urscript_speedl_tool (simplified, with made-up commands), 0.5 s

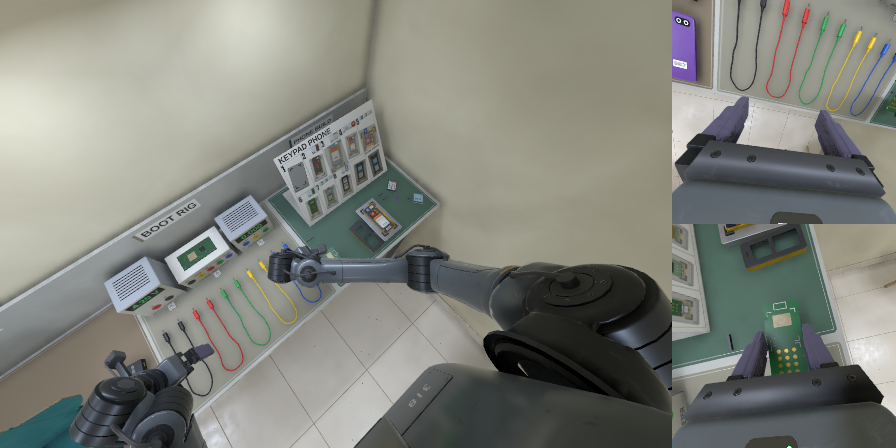R -45 808 228, 46 83 33, 59 -1 -81, 50. L -341 663 -70, 0 99 16, 71 -11 70, 94. Base. Head -40 66. Camera 890, 0 91 41, 100 0 0

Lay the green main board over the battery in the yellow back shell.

right: speedl(in_tool([0.091, -0.008, 0.063, 0.41, 0.01, -0.56]), a=5)
right: rq_move(127)
left: speedl(in_tool([0.000, 0.000, 0.000, 0.00, 0.00, 0.00]), a=5)
left: rq_move(0)
set_base([0.000, 0.000, 0.000])
set_head([0.00, 0.00])
